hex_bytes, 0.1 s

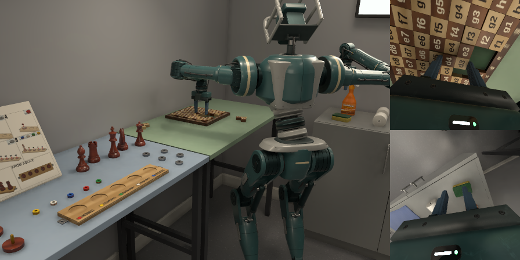R 818 361 1912, 1 100 1, -66 0 75, 34. L 45 533 1984, 1 100 -1, 85 -1 -53, 58. Base. Camera 1373, 1 31 95, 100 -2 0

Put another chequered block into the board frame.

800800800800800800B047FF8008007F880C800553800800800
